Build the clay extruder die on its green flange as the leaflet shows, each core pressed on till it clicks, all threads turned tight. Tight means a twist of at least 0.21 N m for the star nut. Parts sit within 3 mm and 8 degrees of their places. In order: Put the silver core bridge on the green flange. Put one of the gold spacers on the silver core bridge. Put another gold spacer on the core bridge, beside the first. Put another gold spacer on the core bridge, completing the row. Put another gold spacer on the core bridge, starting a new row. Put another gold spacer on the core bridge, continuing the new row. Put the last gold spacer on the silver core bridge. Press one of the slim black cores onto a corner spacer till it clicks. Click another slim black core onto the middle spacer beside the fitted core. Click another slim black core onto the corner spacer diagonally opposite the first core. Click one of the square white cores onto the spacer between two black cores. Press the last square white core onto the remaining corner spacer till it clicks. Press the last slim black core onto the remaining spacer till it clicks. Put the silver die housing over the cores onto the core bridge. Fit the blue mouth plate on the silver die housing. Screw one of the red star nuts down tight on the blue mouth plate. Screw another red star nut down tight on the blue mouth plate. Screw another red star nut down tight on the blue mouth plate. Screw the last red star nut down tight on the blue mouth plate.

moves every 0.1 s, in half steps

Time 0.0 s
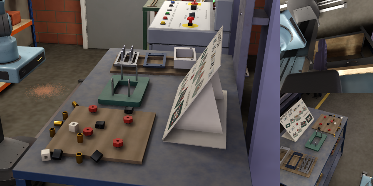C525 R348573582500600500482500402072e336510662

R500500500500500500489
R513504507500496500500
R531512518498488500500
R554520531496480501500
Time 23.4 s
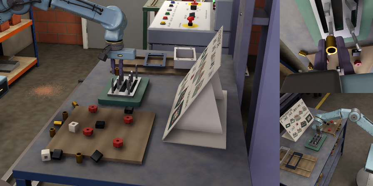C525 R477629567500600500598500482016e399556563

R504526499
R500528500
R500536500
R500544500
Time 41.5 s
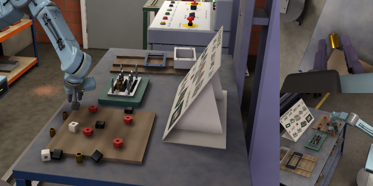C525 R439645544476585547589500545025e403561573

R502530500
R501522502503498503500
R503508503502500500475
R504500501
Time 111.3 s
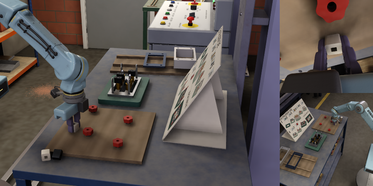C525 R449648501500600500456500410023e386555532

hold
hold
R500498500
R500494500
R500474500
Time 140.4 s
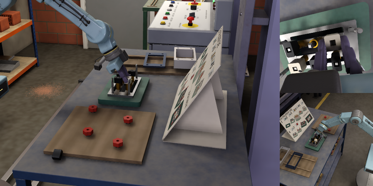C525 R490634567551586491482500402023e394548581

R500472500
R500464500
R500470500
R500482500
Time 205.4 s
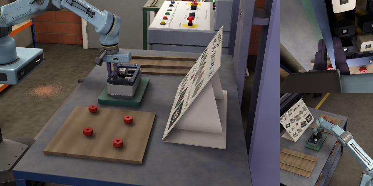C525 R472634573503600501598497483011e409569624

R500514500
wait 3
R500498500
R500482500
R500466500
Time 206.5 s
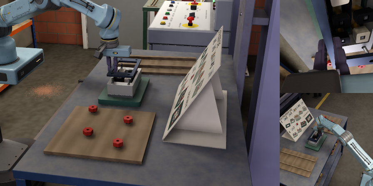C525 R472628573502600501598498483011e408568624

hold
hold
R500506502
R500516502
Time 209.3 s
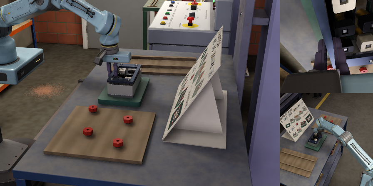C525 R472634573503600501598497483011e409569624

hold
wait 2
R502510499
R502508499
R502506500
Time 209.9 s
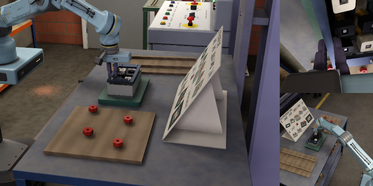C525 R472634573502600501598498483011e409569624

hold
R500506500
R499506498
hold
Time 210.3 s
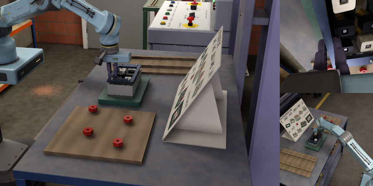C525 R472634573503600501598497483011e409569624

R498506500
R500506500
hold
R500510500
R500512500
R500514500
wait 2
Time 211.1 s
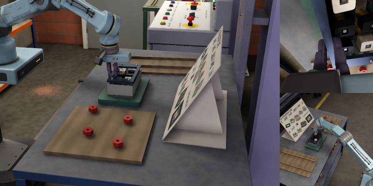C525 R472634573503600501598497483011e409569624

R502510499
R502506499
R502506500
hold
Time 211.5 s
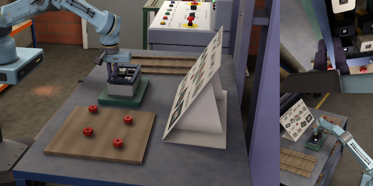C525 R472634573502600501598498483011e409569624

R500506500
R499506498
hold
R498506500
hold
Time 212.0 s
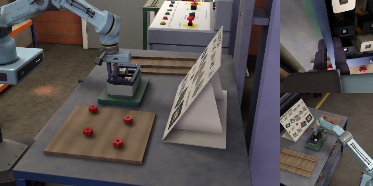C525 R472634573503600501598497483011e409569624

R500506500
R500510500
R500512500
R500514500
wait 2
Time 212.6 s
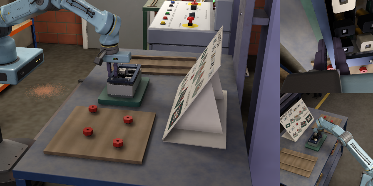C525 R472634573503600501598497483011e409569624

R500510498
R502506499
R502506500
R500506502
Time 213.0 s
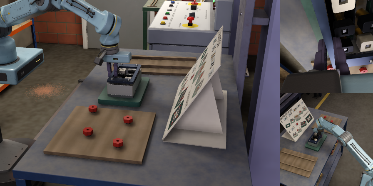C525 R472634573503600501598498483011e409569623

R500506500
R499506498
R498506500
hold
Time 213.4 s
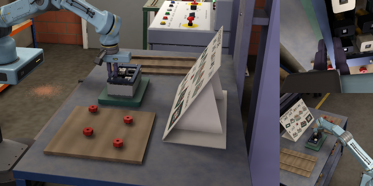C525 R472634573503600501598497483011e409569623

hold
hold
R500510500
R500512500
R500514500
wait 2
R500510500
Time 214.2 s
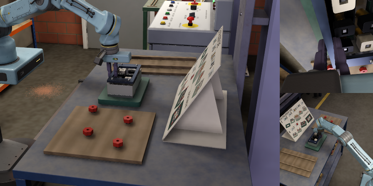C525 R472634573503600501598497483011e409569624

R502506499
R502506500
R500506502
R498506500
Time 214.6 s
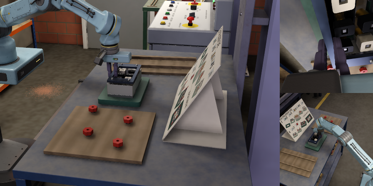C525 R473634573503600501598498483011e409569624

R499506498
hold
R498506500
hold
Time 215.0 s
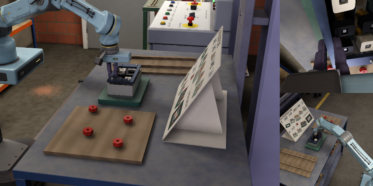C525 R472634573503600501598497483011e409569623

R500506500
R500510500
R500512500
hold
R500514500
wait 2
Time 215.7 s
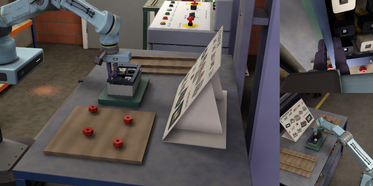C525 R472634573503600501598497483011e409569623

R500498500
R500482500
R500466500
R500458500
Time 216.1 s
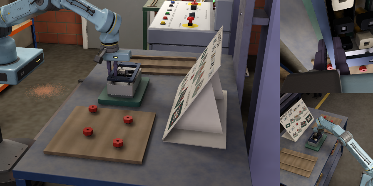C525 R472631573502600502598498483011e408568623

R500474500
hold
R500496500
hold
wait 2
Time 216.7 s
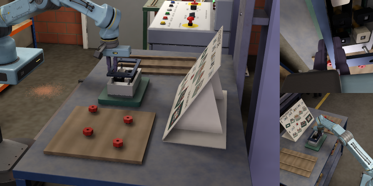C525 R472628573502600501598498483011e408568623

R500506500
R500516500
R500520500
R502516499
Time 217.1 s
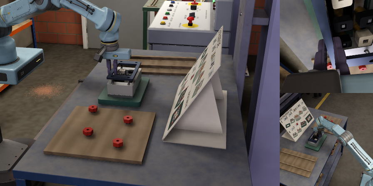C525 R472631573502600502598498483011e408568623

hold
R500500500
hold
hold
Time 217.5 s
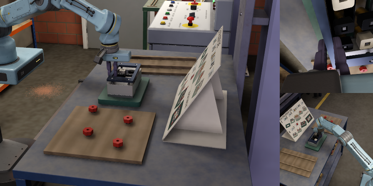C525 R472633573502600501598498483011e408569623

hold
R500504500
R502510500
R502514500
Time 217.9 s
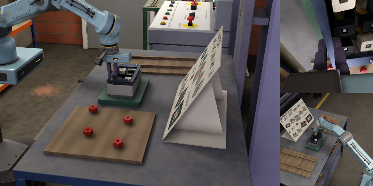C525 R472634573502600501598498483011e409569623

R501512502
hold
R501514502502500499500
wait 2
R501510502
R501506504
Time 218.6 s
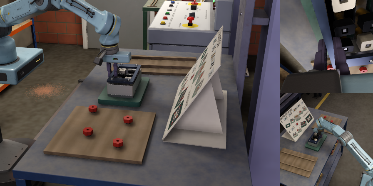C525 R472634573503600501598497483011e409569623

hold
R499506504
R500506500
R502506499
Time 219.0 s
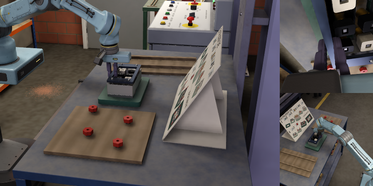C525 R472634573503600501598497483011e408569623

hold
R500506498
R500506500
hold
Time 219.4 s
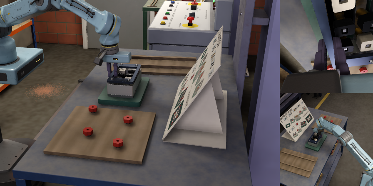C525 R472634573503600501598497483011e409569623

R500510502
R500512500
R500514500
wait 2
R501510502
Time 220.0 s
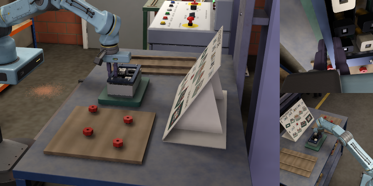C525 R472634573503600501598497483011e408569623

R501506502
R500506502
hold
R500506500
hold
R500506498
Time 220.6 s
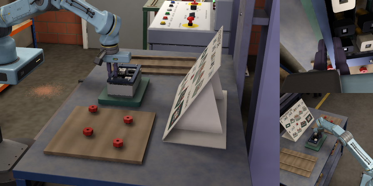C525 R472634573503600501598497483011e408569623

R498506500
hold
R500506500
R500510500
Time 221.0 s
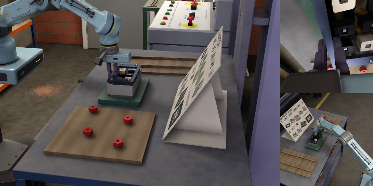C525 R472634573503600501598497483011e408569623

R500512500
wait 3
R501510502
R501506502
R500506502
hold
R500506500
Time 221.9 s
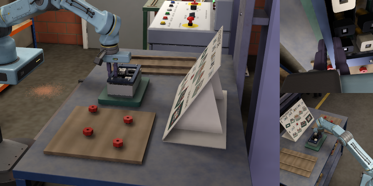C525 R472634573503600501598497483011e408569623

hold
R500506498
R498506500
hold
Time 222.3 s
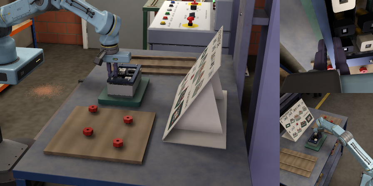C525 R472634573503600501598497483011e408569623

R500506500
R500510500
R500512500
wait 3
R501510502
R501506502
hold
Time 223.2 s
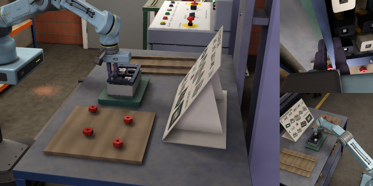C525 R472634573503600501598497483011e408569623

R500506502
hold
R500506498
hold
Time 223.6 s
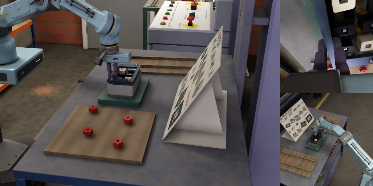C525 R472634573503600501598498483011e408569623

R498506500
hold
R500506502
R500508502
R500512500
hold
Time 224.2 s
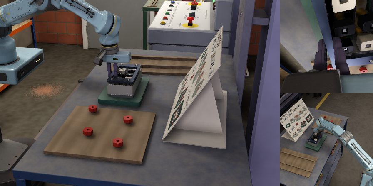C525 R472634573503600501598497483011e408569623

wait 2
R501510502
R501506502
hold
R499506504
R500506502
R500506498
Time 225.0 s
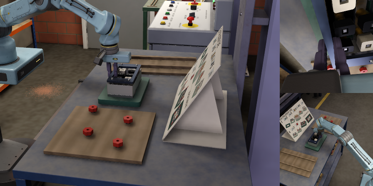C525 R472634573503600501598497483011e408568623

hold
R498506500
hold
R500506500
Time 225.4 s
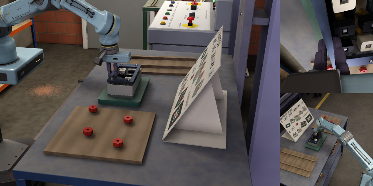C525 R472634573503600501598497483011e408568623

R500510500
R500512500
hold
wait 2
R500496500
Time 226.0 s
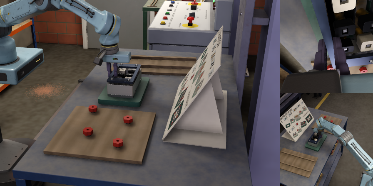C525 R472634573503600501598497483011e408568623

R500480500
R500464500
R500458500
R500474500
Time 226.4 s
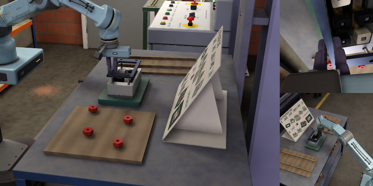C525 R472628573503600502598498483011e408567623

hold
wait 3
R500506498
R500516498
R500520500e509506504
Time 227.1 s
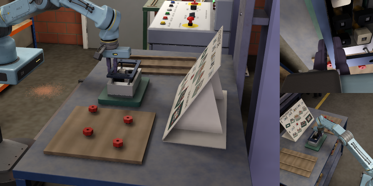C525 R472630573502600502598498483011e408568623

R502516500e507506506
R502508500e502502500
Re499498498
hold
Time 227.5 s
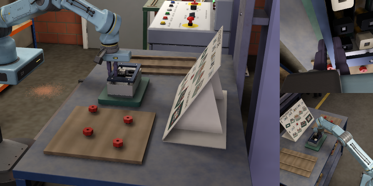C525 R472633573502600502598498483011e409569624

hold
hold
R500504502
R500510502
R502512500
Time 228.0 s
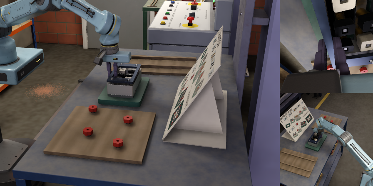C525 R472634573502600502598498483011e409569624

R502510500
hold
R500498500
hold
hold
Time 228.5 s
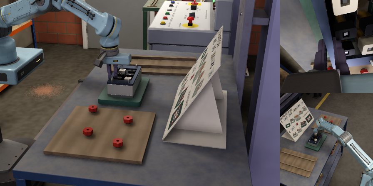C525 R472636573503600502598498483011e409570624

R500500500500500500510
R500500500500500500505
R498498500
R498494500
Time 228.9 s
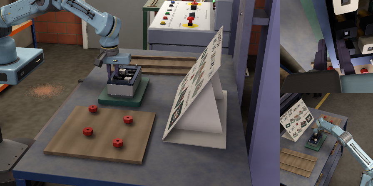C525 R472635573502600501598498483017e409569624

R498486500
R500480500
R500484500
hold
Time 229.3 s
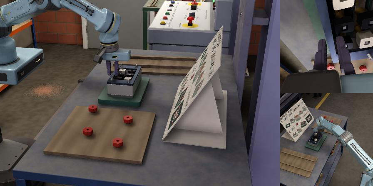C525 R472632573503600502598498483017e409568624

hold
hold
R500492500e500486500
R500476500e500470500
R500458500e500456500
